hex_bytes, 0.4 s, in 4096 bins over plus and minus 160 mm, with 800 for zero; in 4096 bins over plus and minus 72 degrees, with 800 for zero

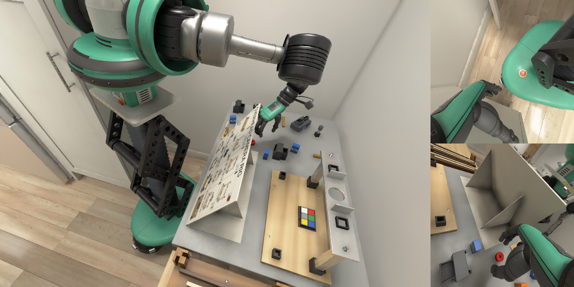R 240 568 632, 3 100 -1, -93 2 -37, 52, tips 15 13 125, 24 81 126, 6 81 125, -10 40 66, -21 39 60. L -418 968 857, -46 76 -45, -65 -64 -41, 96, tips 15 12 123, 21 -106 124, 4 -106 125, -13 -107 122, -28 -104 102. Base. Camera 1484, 2 72 70, 100 -3 0

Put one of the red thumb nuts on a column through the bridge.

5E68E39F87FD7E2660747800800800800800800800800800800800800800800800800800800800800800000800800800800800800800800800800800800800800800800800800
